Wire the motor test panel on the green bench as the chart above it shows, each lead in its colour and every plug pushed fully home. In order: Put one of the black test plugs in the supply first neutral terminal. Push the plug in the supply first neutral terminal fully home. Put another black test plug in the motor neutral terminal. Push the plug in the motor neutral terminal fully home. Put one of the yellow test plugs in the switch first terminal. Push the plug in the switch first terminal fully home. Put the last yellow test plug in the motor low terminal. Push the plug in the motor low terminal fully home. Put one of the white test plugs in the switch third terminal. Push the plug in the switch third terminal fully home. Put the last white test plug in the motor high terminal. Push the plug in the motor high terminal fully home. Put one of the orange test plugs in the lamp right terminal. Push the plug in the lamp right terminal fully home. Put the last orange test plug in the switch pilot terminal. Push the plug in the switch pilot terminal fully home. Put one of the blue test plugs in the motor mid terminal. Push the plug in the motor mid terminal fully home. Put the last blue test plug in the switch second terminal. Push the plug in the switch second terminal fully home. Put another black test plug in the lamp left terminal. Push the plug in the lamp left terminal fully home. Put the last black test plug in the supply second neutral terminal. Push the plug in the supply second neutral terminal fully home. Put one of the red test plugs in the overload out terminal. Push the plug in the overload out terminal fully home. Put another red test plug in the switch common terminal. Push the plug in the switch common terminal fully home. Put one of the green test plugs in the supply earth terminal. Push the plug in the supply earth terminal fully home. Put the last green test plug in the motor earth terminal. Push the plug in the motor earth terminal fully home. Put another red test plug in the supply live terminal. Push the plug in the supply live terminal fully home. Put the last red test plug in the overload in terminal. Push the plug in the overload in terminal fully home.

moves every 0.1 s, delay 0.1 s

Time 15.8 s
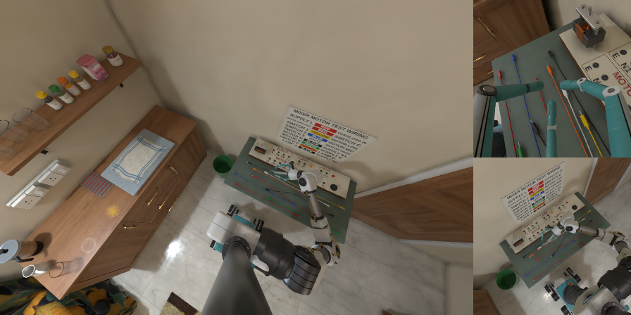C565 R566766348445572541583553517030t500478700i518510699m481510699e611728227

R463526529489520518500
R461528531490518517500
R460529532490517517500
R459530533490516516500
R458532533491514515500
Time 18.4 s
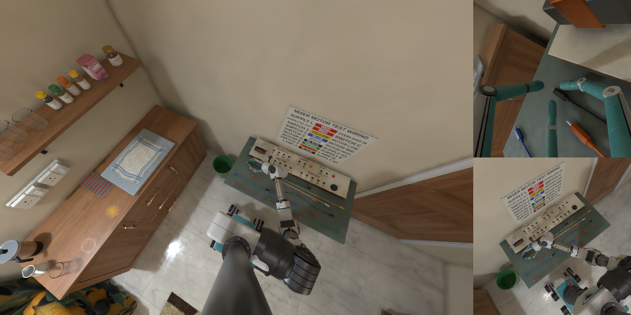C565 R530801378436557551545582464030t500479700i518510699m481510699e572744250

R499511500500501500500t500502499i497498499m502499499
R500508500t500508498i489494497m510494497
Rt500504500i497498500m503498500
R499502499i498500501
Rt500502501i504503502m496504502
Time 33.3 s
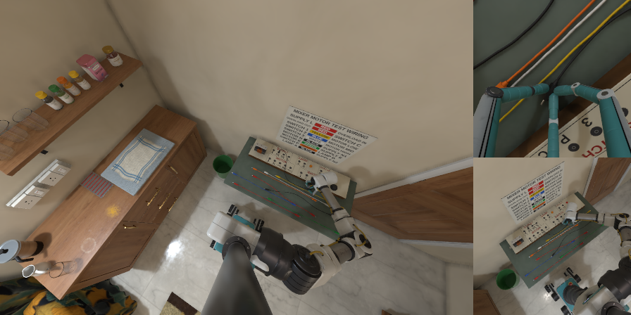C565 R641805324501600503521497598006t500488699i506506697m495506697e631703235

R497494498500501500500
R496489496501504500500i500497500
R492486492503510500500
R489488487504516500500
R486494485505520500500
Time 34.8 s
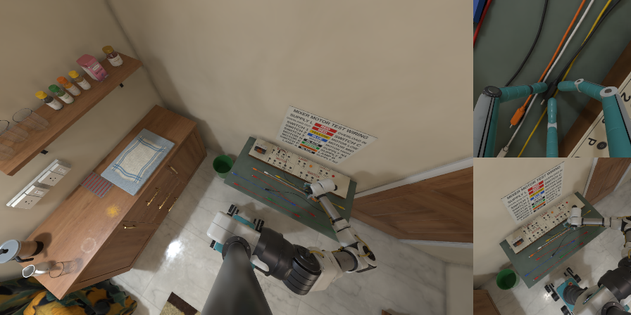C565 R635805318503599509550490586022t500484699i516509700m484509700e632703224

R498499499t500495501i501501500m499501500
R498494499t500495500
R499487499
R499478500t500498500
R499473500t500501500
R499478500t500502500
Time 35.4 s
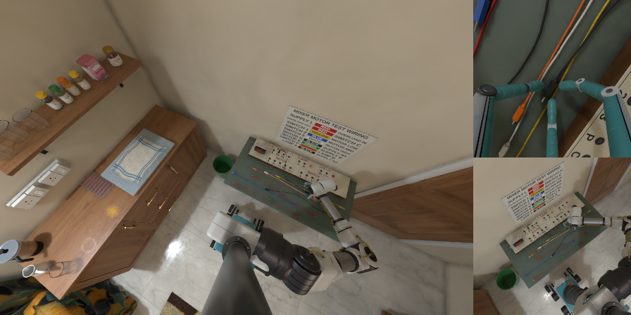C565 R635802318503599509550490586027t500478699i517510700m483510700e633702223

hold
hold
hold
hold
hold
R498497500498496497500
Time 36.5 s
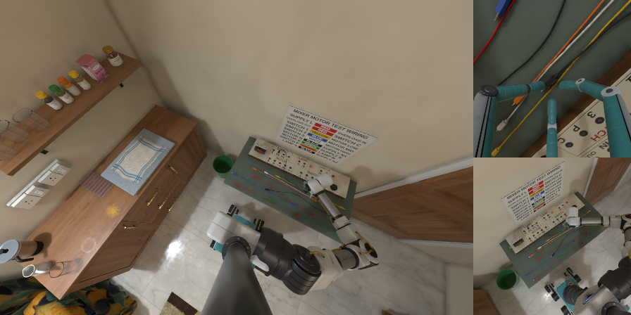C565 R634796318514599501530495595026t500480699i517510700m483510700e633701227

R490501504478467484500e490505543
R490501504475466485500
R491502504473466486500
R491502503471467487500
R491503503469469489500
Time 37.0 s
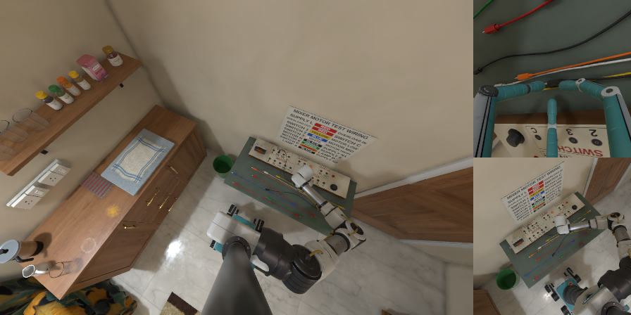C565 R633796318540590481482528594026t500480699i517510700m483510700e629704246

R492503503468470490500
R492505503468473492500
R493505502469476493500
R493505502471481495500
R494505502475484496500
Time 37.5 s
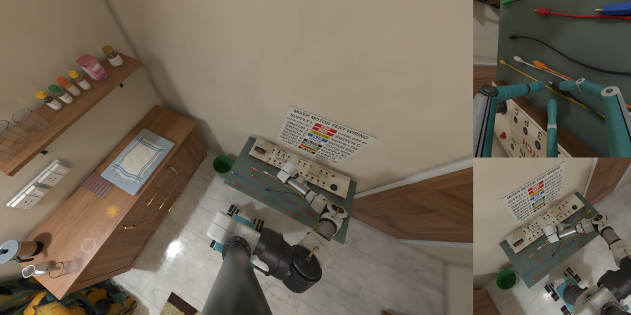C565 R632797318563569464455570555026t500480699i517510700m483510700e617707266

R495505501481489498500
R497505500487492498500
R498503499492496499500
hold
R498499500499499500500
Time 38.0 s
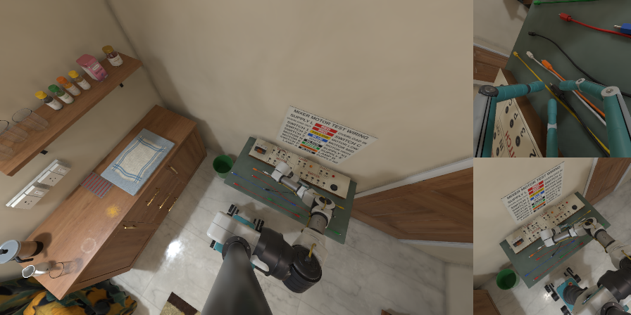C565 R631799318570557458451582530026t500480699i517510700m483510700e608710275

hold
hold
R504504498
R508510498500499500500
R508513498
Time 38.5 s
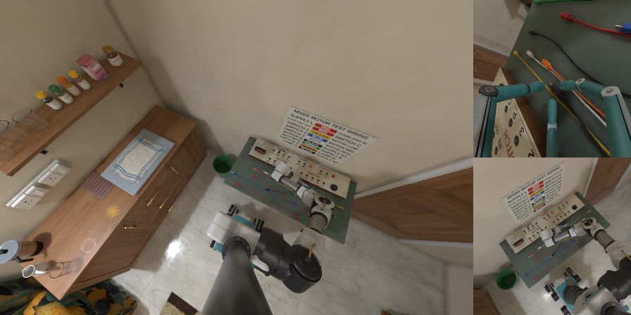C565 R632800318571557458451582529026t500480699i517510700m483510700e608710275

R503512499t500502500i498499500m502499500
R500510499t500503499i495497498m505497498
R499508500t500509497i487493495m513493495e496502503
R499505500t500503500i496499500m504499500e498500503
Rt500501501m501501502
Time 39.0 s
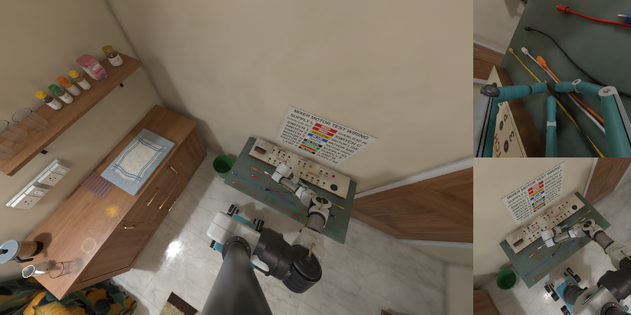C565 R634805318571557458451582528010t500486697i510503697m490504697e606712276

Rt500500502i504506503m495505503
Rt500502500i496501500m503500500
Rt500511496i486495495m513494495
Rt500512495i484494494m516493494
Rt500516494i477491490m522490490
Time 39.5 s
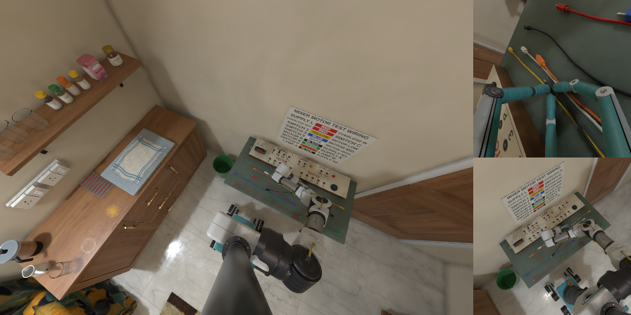C565 R634805318571557459450582529004t500492697i509501697m492501698e606711276

Rt500514495i474490489m525489489
Rt500513495
R499499499t500513495m525489489
R499495499m526489488
R499490499
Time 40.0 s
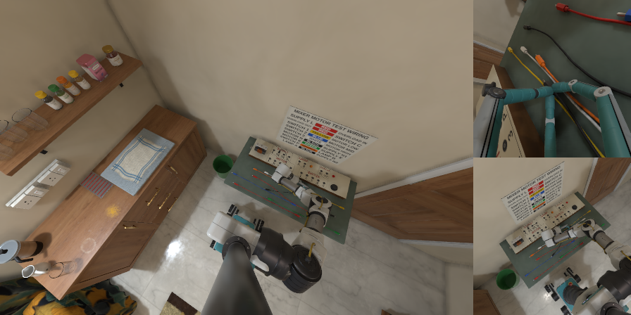C565 R634805318571557459450582529001t500496696i508500698m492500698e606711276

R500486500
R499484500
R499483499
R499483499
R499487500
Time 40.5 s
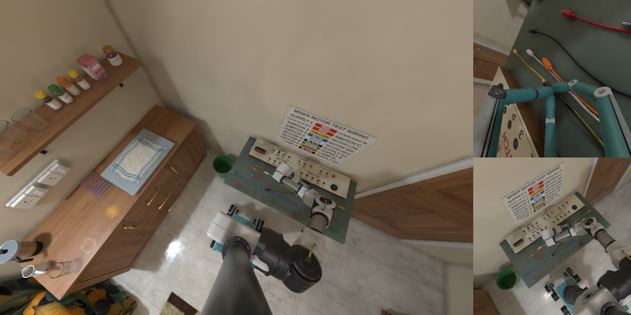C565 R634800317571557459450582529000t500497695i509501698m492501698e609709275

hold
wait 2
Rt500513495i473488487m527488487
R498497499t500514494i471488486m528487486
R494490501m529487486
R487482504501500500500
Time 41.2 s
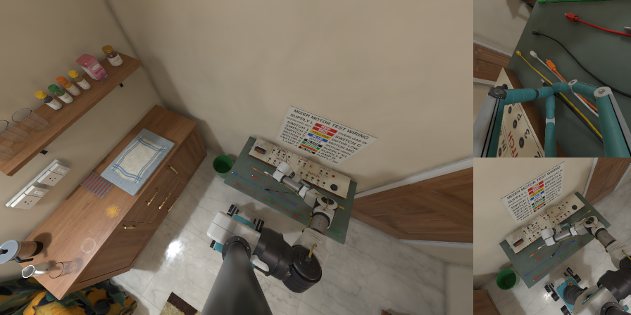C565 R633797318571557459450582529000t500497695i508501698m492501698e610708275

R476475509506501502500e507487503
R466472514512502505500e513478505
R458471519519504508500e518467507
R453473521524506511500e521463505
R454475521529508514500e525469493
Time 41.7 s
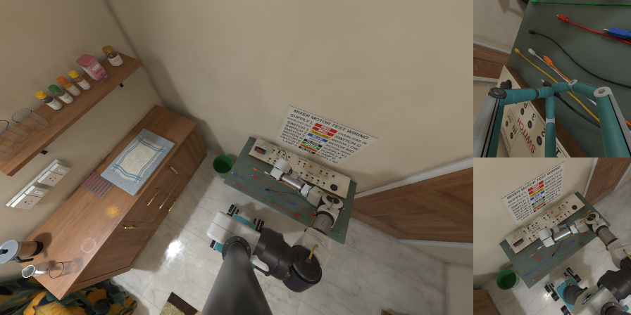C565 R622789323567566466447575540000t500497695i508501698m492501698e614701276

R456478521532509517500e527481479
R461481520534510520500e528491466
R465483520534511522500
R468485520534512523500e523507452
R470486521533513525500e519512449
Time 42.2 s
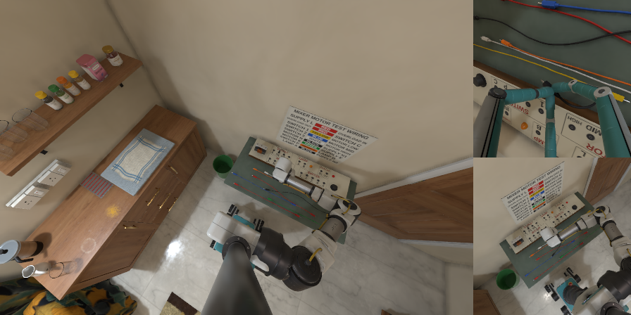C565 R602782334543590497441531574000t500497695i508501698m492501698e626693267

R470488523532513526500e515514449
R471489527531512527500e511514452
R471492532529511527500e506515459
R472494538527511527500
R474498546524509526500
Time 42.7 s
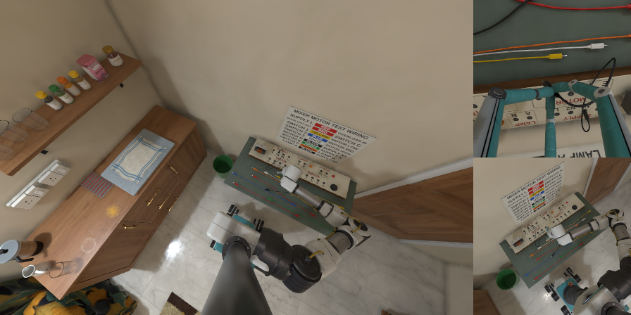C565 R587777349510592537457470585000t500497695i508501698m492501698e631699248

R479504551520508523500
R488511551515505517500
R496518547510503511500
R502523535506501506500
R503523523
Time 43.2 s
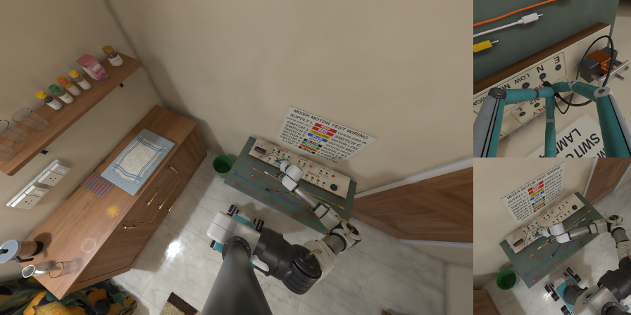C565 R578778372488578561481438576000t500497695i508501698m492501698e625708246

R502516511
R501507504
hold
hold
hold
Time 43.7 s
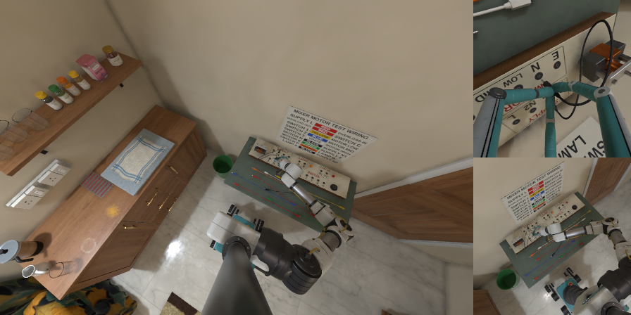C565 R579785378486577563483436575000t500497695i508501698m492501698e622711249

hold
hold
hold
hold
R499503500503500503500
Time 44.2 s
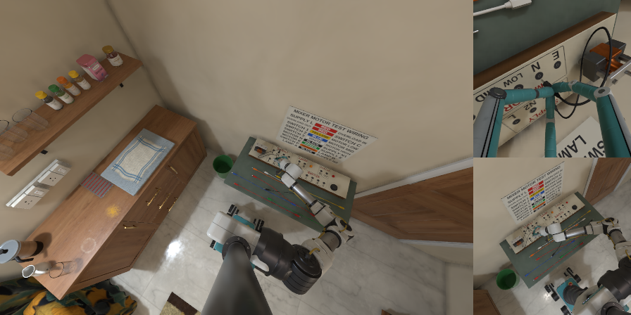C565 R579785378486577563483436575000t500497695i508501698m492501698e622712249

R500507501505500505500
R500509500
R499506500503500502500
R499505500
R499506499
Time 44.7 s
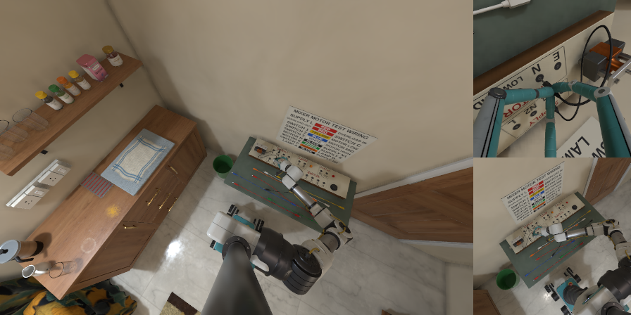C565 R579788378482573566486432572000t500497695i508501698m492501698e621714247

R499506499
R499505499e501499501
R499506499
R500506498
hold
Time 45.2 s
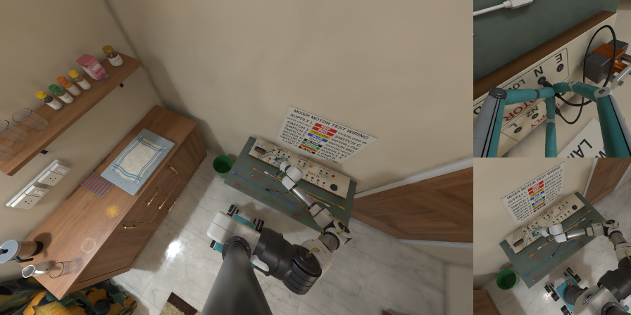C565 R579789379482572567486431571000t500498695i508502698m492502698e621714247

hold
hold
R499502499
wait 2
R499501499t500506498i479491490m521491490
R499500500t500494502i494500497m506499497
Rt500486505i504506501m495505501
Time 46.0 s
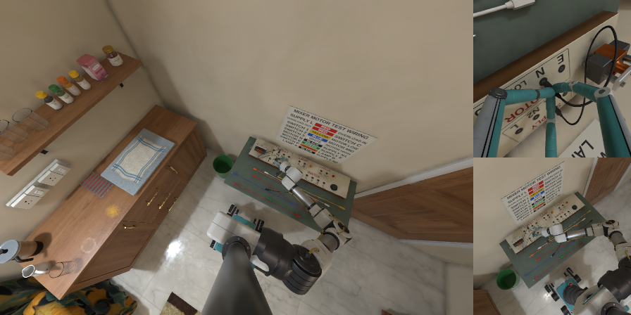C565 R580790379482572567486431571000t500498695i508502698m492502698e621715247

Rt500486504i506507501m493507501
Ri507507502m492507502
R498498500498500500500i505505502m496504502
R497497502492500498500i501501501m499500501
R497495504484500495500i499499500m501499500
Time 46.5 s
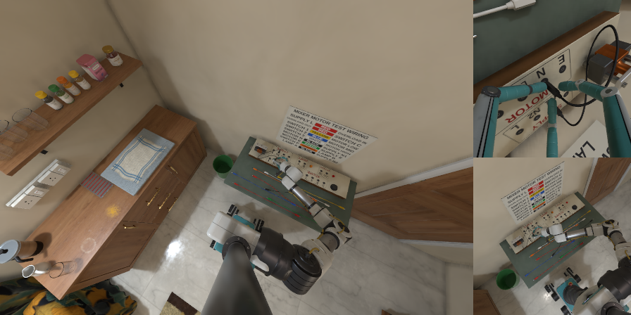C565 R579791378482573566486432572023t500483699i516510700m484509700e621714247

R496494508476500492500
R496494509471500490500
R494494509468500489500
R494494508467500489500
R494494508469500490500
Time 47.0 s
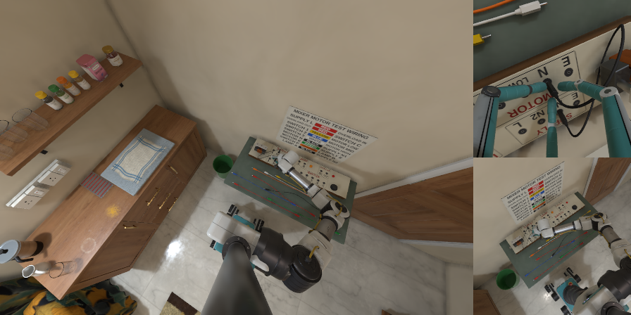C565 R579791380493594533480466592021t500483699i515508700m485508700e618703269

R495494506474500491500t500502500i497499500m503498500
R497496503483500494500t500504500i495497500m505497500
R498498501t500504500
R500500499t500504500i496497500m505497500
R500501499t500504500i495497500m505497500
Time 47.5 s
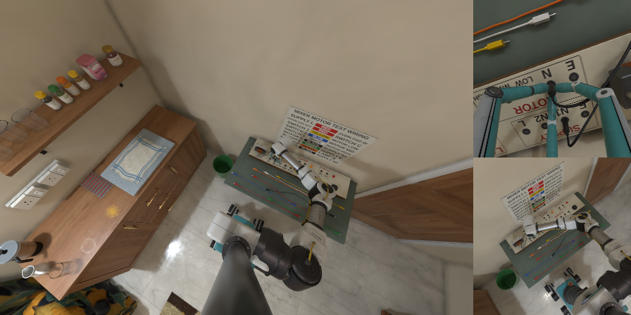C565 R579790379502600505478496597011t500487699i510506700m490506700e604696290

R499502499t500504501m505497500
Rt500504499i494497498m506497498
R498503499t500513495i483490492m518490492
R499504499t500522491i473484487m528484486
R499505499t500523490i470483485m530483484
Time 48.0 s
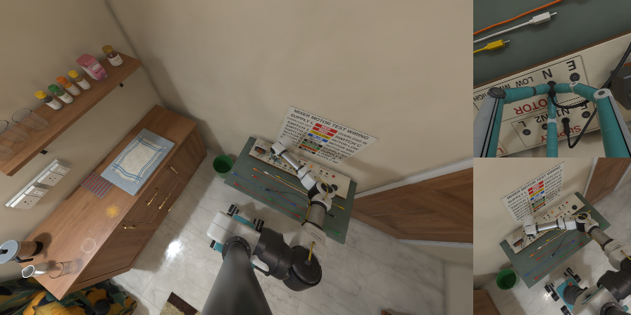C565 R579791379503600505478496597006t500490699i508504700m492505700e604696290

R499507498
R499509498
R499510497
R499512497
R499513497
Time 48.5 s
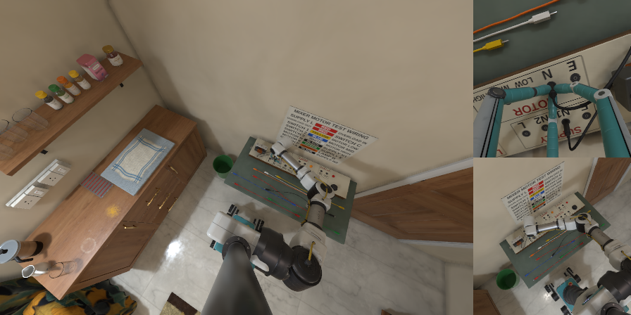C565 R579792380503600505478495597005t500492698i508505700m493505700e603697291

R499515497
R499513497
hold
hold
R499506498t500521492i471483486m529482486
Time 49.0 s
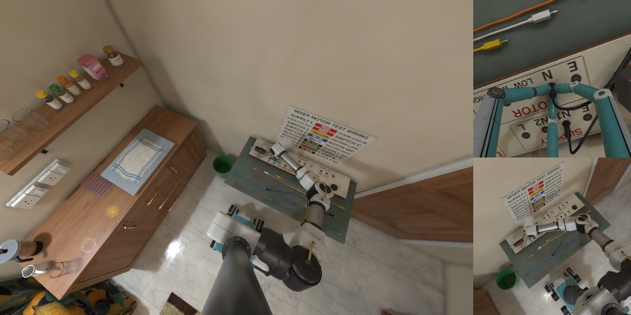C565 R580793381503600506478495597005t500492698i508505699m493505699e603697292

R499500499t500514495i480488490m520487490
R499499500t500500499i496497497m504497497
R498498499t500490502i507504500m492504500
R498491498t500489501i509505500m490505500
R498481495t500489502i510506501m490505501
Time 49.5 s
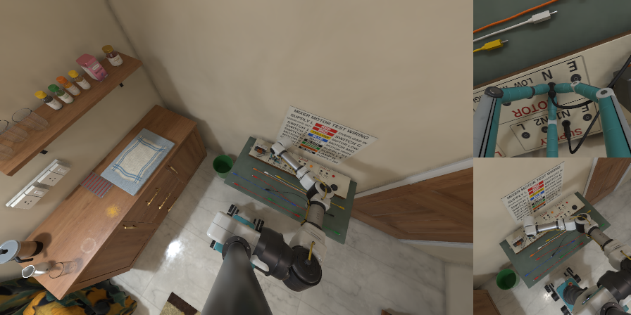C565 R579792379502600505478496597013t500486699i511506699m489507699e602697290

R499468488501501500500t500497500i505503500m495502500e521486491
R499460479501504502500i501501500m499500500
R501460468502513506500i499499500m501500500
R501467460504523511500t500501500m501500500
R501476457505532515500
